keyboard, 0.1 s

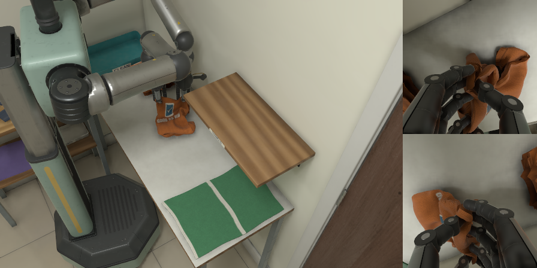R -174 1263 1211, 9 100 1, -7 0 100, 5, tips 0 -14 144, 23 0 144, 0 8 147, -23 -2 146. L -71 1267 1219, -5 100 0, 9 0 -100, 4, tips 0 11 144, 23 -3 146, 0 -11 147, -23 2 144. Base. Camera 2130, 1 78 62, 100 -1 0

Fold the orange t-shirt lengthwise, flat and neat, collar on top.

R> r11 s5 q1 x4 L> d1 r11 s4 q1 x4
